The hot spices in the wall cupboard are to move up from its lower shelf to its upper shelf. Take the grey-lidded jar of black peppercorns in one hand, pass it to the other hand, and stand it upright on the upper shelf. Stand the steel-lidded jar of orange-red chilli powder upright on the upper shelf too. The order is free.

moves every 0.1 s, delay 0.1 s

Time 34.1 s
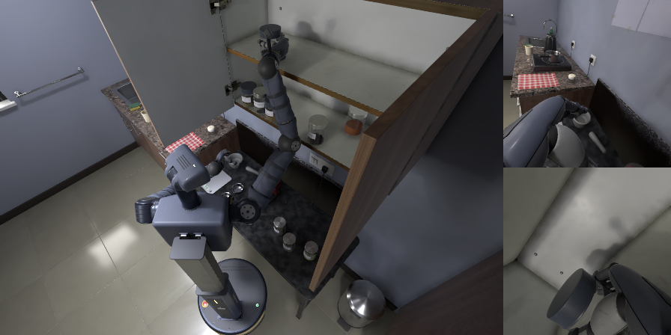C549 R518604508462504592592499538073t515500625i521595627m504582625r488586622l472589609e532678432 L457763495562565543556501417096t515513623i521399626m504394625r487393621l472397603e375779453

Rt500520501i500494501m500494499r500497500
Rt500507501i500498501m500498500r500499500
R500501501t500499500i500501500m500501500r500501500l500501500
R500500501t499498500i500502499m500502500r500503500l500502499
Rt499497500m500503499r500504500l500504499
R500499500t500497500i500501500m500504500r500505500l500504498
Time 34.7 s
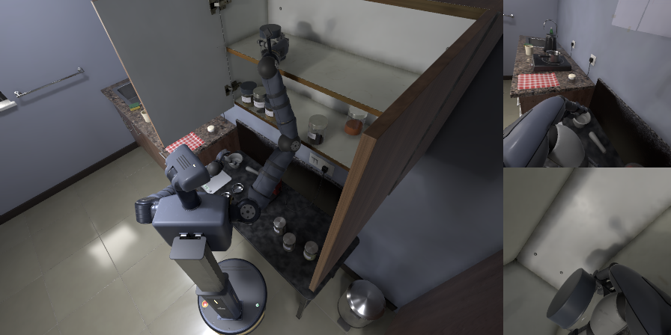C549 R518604508462505592592500538078t515496625i522596627m504584626r488588622l472590609e532678432 L457763495562565543556501417096t515513623i521399626m504394625r487393621l472397603e375779453

R501498499t501493499i500507498m500517500r500513500l500512495
R503498492t501492498i499511497m500519500
R506498484m500515499r500509499l500508496
R509498479t500498499i500506498r500506499l500503498
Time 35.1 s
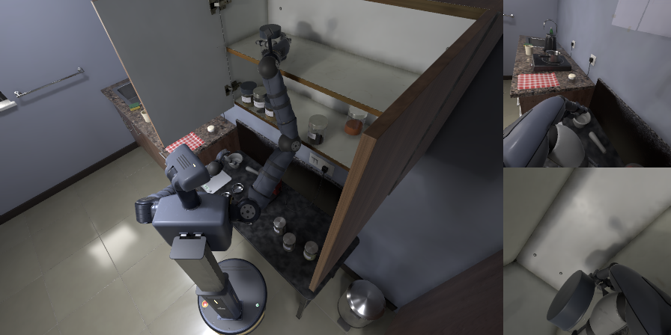C549 R519603506462505592592500538096t515488623i521602626m504601626r488601622l472601604e532677432 L456763495562565543556501417096t515513623i521399626m504394625r487393621l472397603e375779453

R510498476t500501500
R508498467499500498500
R503498459499499497500
R496499453499499495500
